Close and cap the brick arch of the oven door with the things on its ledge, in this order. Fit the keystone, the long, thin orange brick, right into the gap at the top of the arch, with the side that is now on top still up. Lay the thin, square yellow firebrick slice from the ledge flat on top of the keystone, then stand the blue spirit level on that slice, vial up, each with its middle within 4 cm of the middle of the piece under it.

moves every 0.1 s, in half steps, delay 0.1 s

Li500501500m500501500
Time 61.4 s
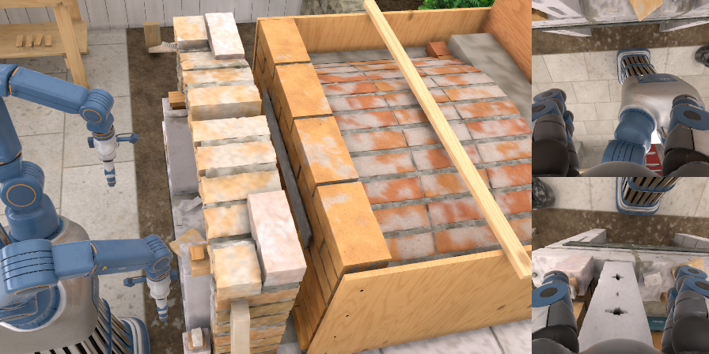C551 R457823400500600500479500598114t500428616i515570617m485570617e405723365 L413779480500600500521500402115t500572616i515429617m485429617e337717489

L511518494499510498500t500495500i500506500m500506500
L530546486499524498500t500488500i500512500m500512500
L540564480497532497500t500488500i500512500m500512500
L545568479497534497500t500489499i500511499m500511499
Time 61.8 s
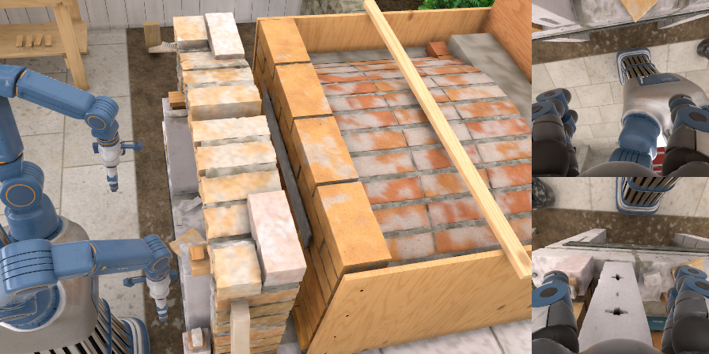C551 R457823400500600500479500598114t500428616i515570617m485570617e405724365 L420790477501600498502498400098t500562616i515441618m485441618e343717491

L543568477499534496500t500490499i500511499m500511499
L541566477498534494500t500489500i500511500m500511500
L542566479496534495500t500488500i500512500m500512500
L543566480496534495500t500496500i500503500m500503500
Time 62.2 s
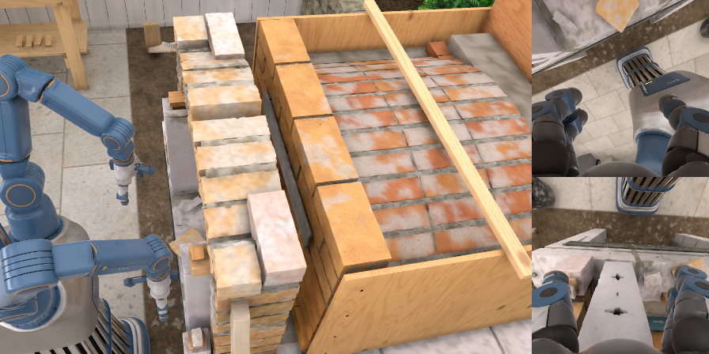C551 R457823400500600500479500598114t500428616i515570617m485570617e405723365 L429805472503600496476497403075t500550616i515452617m485452617e358719495

L543568477498534494500t500489500i500509500m500509500
L543568477498534494500t500497500i500503500m500503500
L542566479496534495500t500494500i500505500m500505500
L543566480496534495500t500486497i500513498m500513498
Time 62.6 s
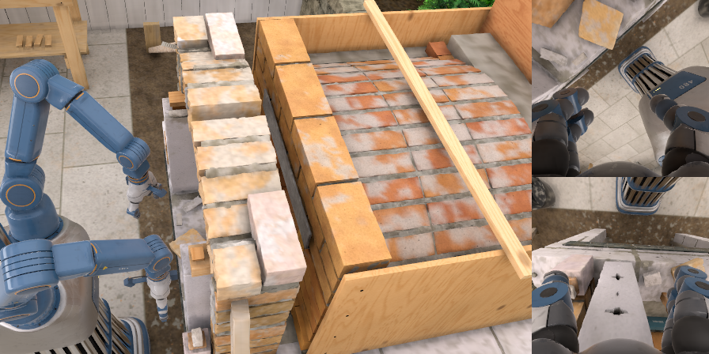C551 R457823400500600500479500598114t500428616i515570617m485570617e405724365 L439820467505600493452496413065t500544616i515457617m485457617e375723498

L546564483499534496500t500500499i500501500m500501500
L548560489499534496500t500502500i500498500m500498500
L554552497498534494500
L559546503496534495500
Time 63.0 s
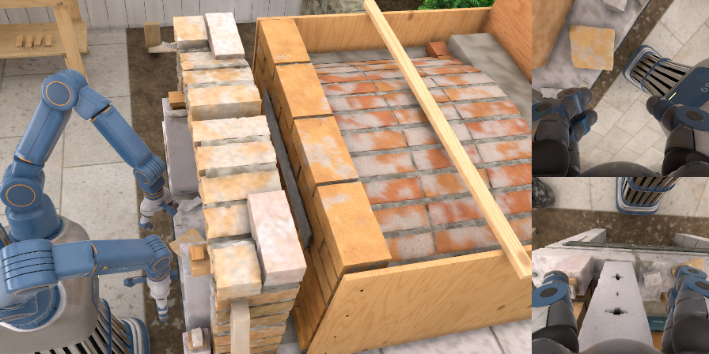C551 R457823400500600500479500598114t500428616i515570617m485570617e405723365 L449832465505599491433496426062t500543616i515458617m485458617e391732500

L564540512496534495500
L571536520499532496500t500501500e553556524
L577528528499532496500
L582522537496534495500
